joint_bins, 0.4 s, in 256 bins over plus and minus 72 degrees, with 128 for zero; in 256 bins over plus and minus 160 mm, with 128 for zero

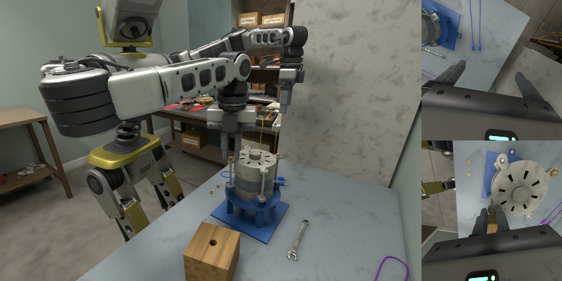R joints 89 32 -83 101 -90 96 -33, 432 -100 190, 0 0 -100, 97 22 0, 19. L joints 114 33 -111 79 -69 88 -139, 518 194 259, 0 0 -100, 0 100 0, 110. Torso joints 417. Base. Camera 592 -540 426, -41 83 -39, 90 43 -2

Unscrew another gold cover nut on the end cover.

128 128 128 128 128 128 217 44 128 128 128 128 128 128 128 255 129 128 128 128
